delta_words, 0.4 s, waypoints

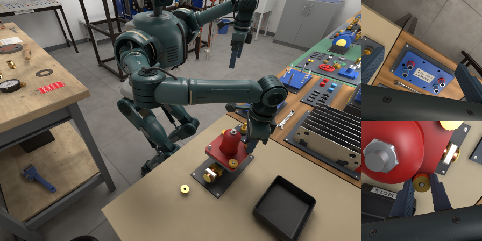R 226 457 389, 1 100 1, 19 -1 98, 26. L 237 333 760, 0 100 0, 43 0 90, 110. Base. Camera 1354, 1 67 74, 100 -1 0

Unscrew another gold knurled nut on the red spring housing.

R down 1 ccw 3 open 15 L near 1 B500500500
